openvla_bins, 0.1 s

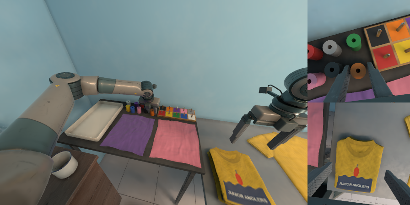R 396 161 414, 0 81 59, 98 11 -15, 128. L -10 70 767, 12 55 83, 95 19 -26, 42. Base. Head 11 36. Camera 1382, 0 -81 -58

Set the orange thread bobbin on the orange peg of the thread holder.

128 128 128 128 128 128 255 128 128 128 128 128 128 78 128 128 128 128 128
